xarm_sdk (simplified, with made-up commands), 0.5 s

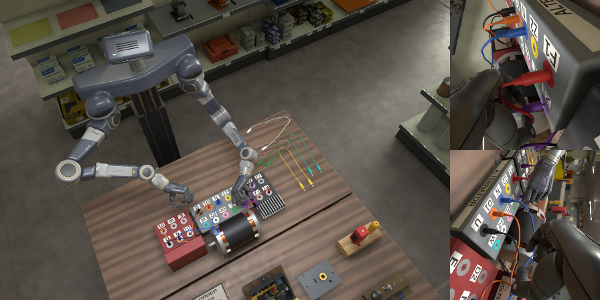R 513 -71 166, 69 -11 -71, 16 99 0, 15, tips 17 26 106, 17 68 108, 6 44 74, -10 41 66, -21 40 59. L 609 187 83, 86 -3 -50, 0 100 -6, 5, tips 17 -33 107, 18 -61 107, 6 -45 70, -10 -42 62, -22 -40 57. Base. Camera 1181 -141 1587, -50 22 -84, 48 88 -5
right.set_servo_cartesian([512.8, -71.5, 166.1, -179.9, 44.7, 171.0])
right.set_gripper_position(130)
right.move_thumb(17.4, 26.0, 106.1)
right.move_index(17.3, 67.6, 107.8)
right.move_middle(5.9, 43.8, 74.1)
right.move_ring(-10.0, 40.7, 65.5)
right.move_little(-21.2, 39.6, 59.2)
left.set_servo_cartesian([608.8, 187.4, 82.7, -173.1, 59.5, -173.9])
left.set_gripper_position(45)
left.move_thumb(17.0, -32.6, 106.6)
left.move_index(18.1, -60.9, 107.1)
left.move_middle(6.3, -44.6, 70.2)
left.move_ring(-10.2, -41.5, 61.8)
left.move_little(-21.5, -39.9, 56.5)
base.move(0.0, 0.0, 0.0)

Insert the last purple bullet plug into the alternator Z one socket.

right.set_servo_cartesian([512.6, -71.5, 166.3, -180.0, 44.7, 171.0])
right.set_gripper_position(134)
right.move_thumb(17.0, 26.7, 106.4)
right.move_index(17.2, 67.9, 107.7)
right.move_middle(5.8, 43.8, 74.6)
right.move_ring(-10.0, 40.7, 65.6)
right.move_little(-20.9, 39.6, 59.1)
left.set_servo_cartesian([608.7, 188.3, 94.2, -179.7, 60.0, -179.6])
left.set_gripper_position(77)
left.move_thumb(17.5, -31.4, 106.6)
left.move_index(17.7, -63.0, 108.1)
left.move_middle(6.3, -43.6, 74.2)
left.move_ring(-10.2, -40.4, 66.0)
left.move_little(-21.5, -39.9, 58.5)
